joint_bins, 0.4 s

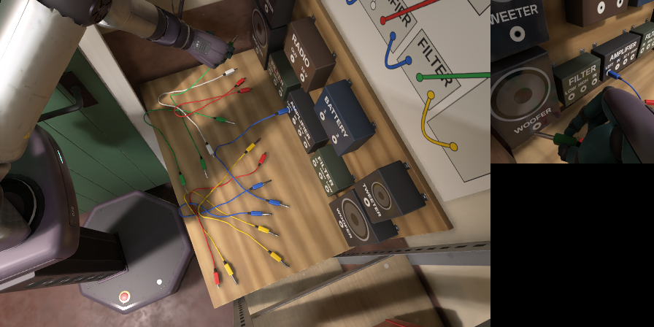R joints -26 61 22 90 75 -56 11, 604 303 168, 54 35 -77, 54 -84 0, 2, tips 16 33 124, 16 56 126, 7 45 63, -10 43 56, -22 42 51. Torso joints 840. Base. Camera 404 -233 892, 15 27 -95, 92 -38 4

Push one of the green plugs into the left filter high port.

129 126 129 128 130 128 126 0 128 128 128 128 128 128 128 128 128 128 128 128 128 128 128 128 128 128 128
